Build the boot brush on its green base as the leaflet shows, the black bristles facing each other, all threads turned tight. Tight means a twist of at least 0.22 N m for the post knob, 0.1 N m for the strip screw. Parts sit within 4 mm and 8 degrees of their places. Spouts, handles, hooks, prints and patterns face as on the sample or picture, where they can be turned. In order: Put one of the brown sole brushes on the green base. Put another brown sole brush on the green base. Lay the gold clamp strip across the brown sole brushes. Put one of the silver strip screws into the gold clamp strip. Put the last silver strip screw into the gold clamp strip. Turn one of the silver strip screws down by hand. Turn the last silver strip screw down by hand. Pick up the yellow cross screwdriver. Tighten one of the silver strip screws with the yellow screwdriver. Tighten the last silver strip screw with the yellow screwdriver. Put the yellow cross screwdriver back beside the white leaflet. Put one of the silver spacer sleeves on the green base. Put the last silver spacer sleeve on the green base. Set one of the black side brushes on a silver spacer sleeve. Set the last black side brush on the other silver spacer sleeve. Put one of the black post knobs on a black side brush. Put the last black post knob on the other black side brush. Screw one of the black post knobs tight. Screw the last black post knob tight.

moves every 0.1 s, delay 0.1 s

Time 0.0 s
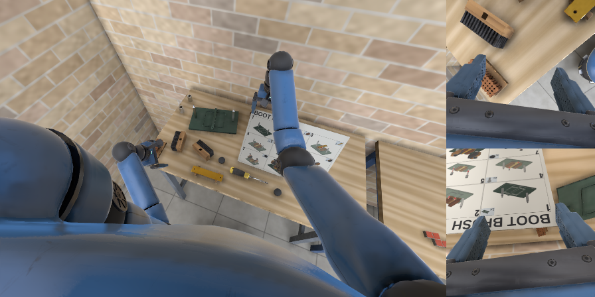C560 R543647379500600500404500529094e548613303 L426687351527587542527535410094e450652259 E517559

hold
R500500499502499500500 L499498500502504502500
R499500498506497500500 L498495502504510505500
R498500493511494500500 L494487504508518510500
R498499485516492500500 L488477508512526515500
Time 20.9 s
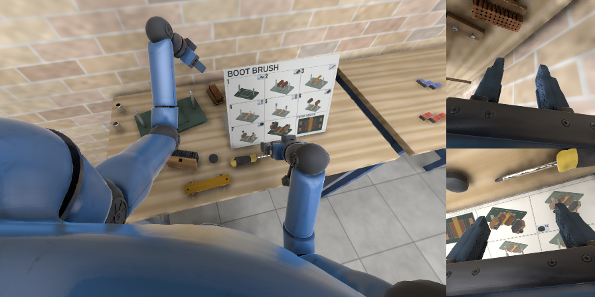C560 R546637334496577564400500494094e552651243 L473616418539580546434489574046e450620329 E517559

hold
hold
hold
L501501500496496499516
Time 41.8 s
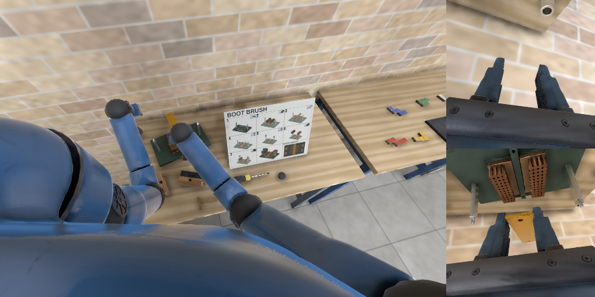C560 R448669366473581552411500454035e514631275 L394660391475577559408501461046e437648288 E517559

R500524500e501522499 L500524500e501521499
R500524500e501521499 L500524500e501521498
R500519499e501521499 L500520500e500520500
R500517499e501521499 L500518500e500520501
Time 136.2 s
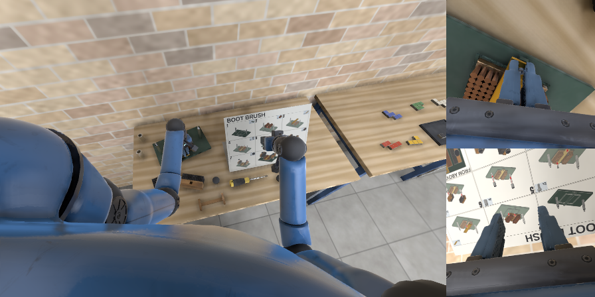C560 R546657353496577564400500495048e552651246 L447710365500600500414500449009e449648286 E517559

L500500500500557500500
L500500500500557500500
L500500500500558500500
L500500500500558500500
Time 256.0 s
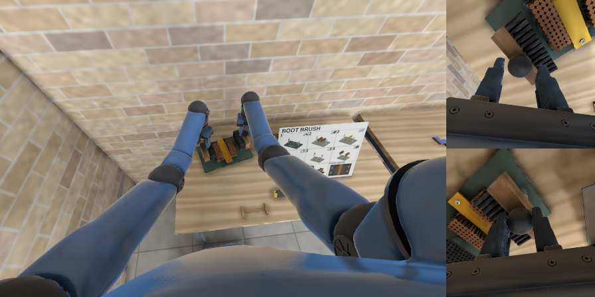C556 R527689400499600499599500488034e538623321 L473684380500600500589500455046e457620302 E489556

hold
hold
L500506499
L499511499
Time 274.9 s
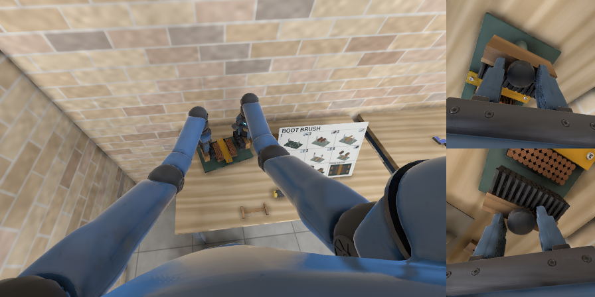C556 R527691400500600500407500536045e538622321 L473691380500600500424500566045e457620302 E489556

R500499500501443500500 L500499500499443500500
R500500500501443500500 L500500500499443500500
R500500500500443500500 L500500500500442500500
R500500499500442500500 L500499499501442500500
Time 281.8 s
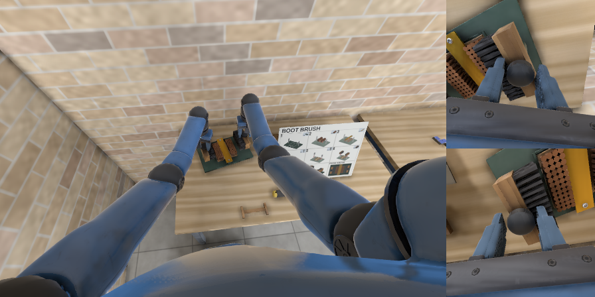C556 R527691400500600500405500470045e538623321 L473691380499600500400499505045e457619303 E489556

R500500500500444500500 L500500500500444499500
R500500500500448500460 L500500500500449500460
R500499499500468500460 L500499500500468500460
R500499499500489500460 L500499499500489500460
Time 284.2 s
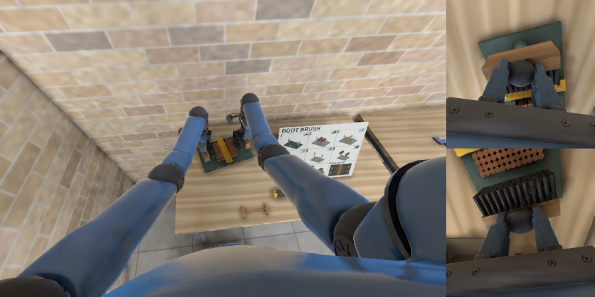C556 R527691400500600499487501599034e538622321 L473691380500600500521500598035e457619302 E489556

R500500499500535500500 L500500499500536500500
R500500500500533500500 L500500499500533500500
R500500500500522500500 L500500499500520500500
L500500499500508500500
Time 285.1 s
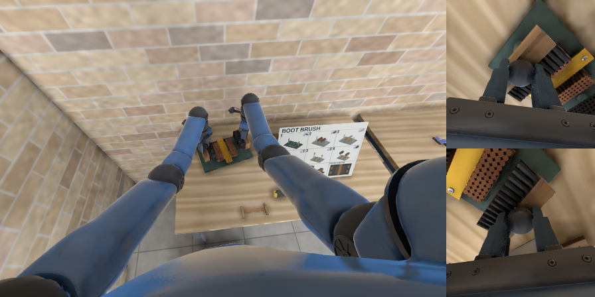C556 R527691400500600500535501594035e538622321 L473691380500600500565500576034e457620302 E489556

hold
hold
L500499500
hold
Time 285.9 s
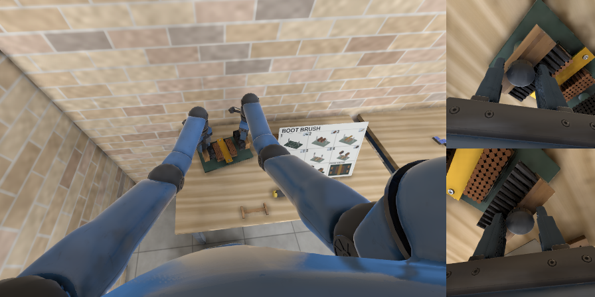C556 R527690399500600499537501593045e539623321 L473690380500600500566500575045e457620302 E489556

R500480500501497500500 L500482500500498500500
R501483501502494499500 L499484499501495500500
R505485502506484499500 L496485498504485499500
R508485503509473498500 L493486497507475498500
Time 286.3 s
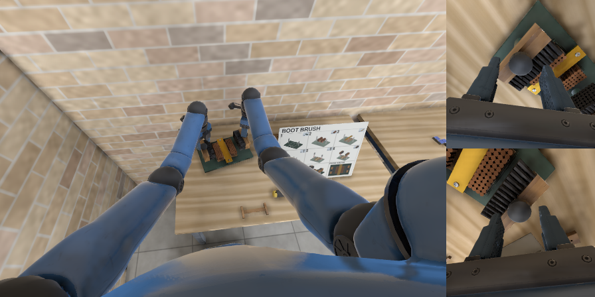C556 R528682400500600504524496597066e539625318 L472683380501600503557497582070e456623299 E489556

R512484505512465496500 L490486495509467497500
R515483506514461494500 L487485493511461495500
R517484506514459492500 L485486492511459493500
R516485506514460490500 L485488492511459491500
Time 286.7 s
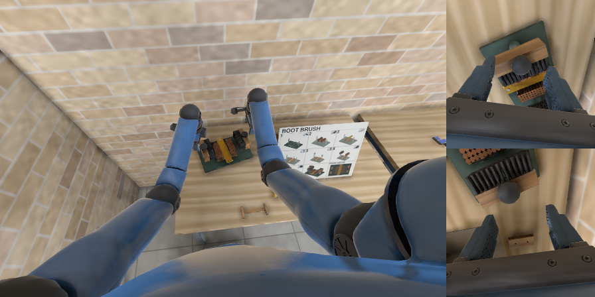C556 R534675403500597524466477591070e542633311 L467676377502598520504480598070e452634288 E489556

R514488506513464489500 L486489492511459489500
R510492505511470489500 L486490493510461488500
R506495503508479491500 L488492495509465488500
R503497502505488495500 L491494496507472489500
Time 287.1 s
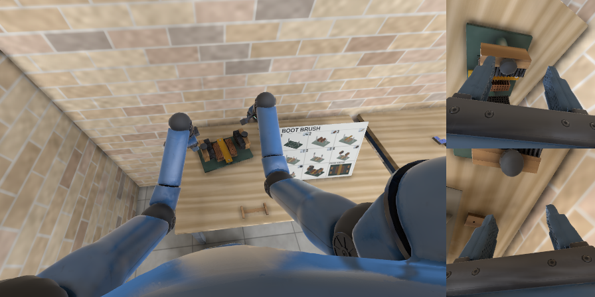C556 R539671405500591541427472562070e544638304 L461672374502593536445471578070e449642277 E489556

R501499501502494498500 L495496498505480491500
L498498499503488494500
L499500500502494497500
hold
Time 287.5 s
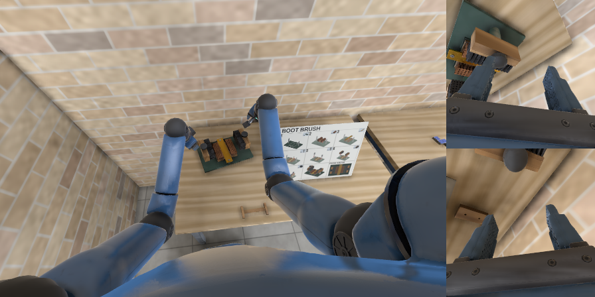C556 R539671405499591542423473557070e545638303 L459671373503591542427473563070e448643274 E489556

R500499500
hold
hold
hold
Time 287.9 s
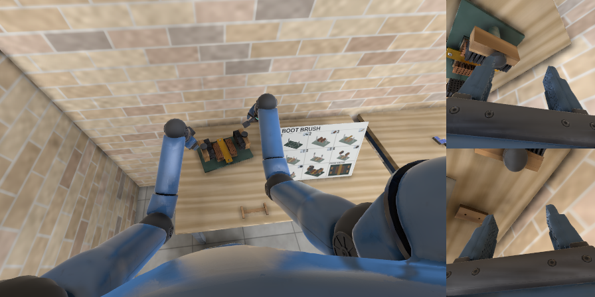C556 R539671405499591542423473558070e545638303 L459671373503591542427473563070e448644274 E489556

hold
hold
hold
hold
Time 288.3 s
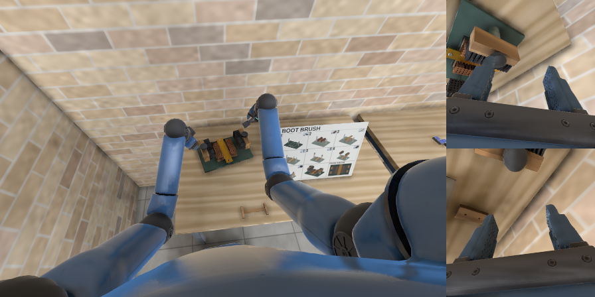C556 R539671405499591542423473558070e545638303 L459671373503591542427473563070e448644274 E489556

done
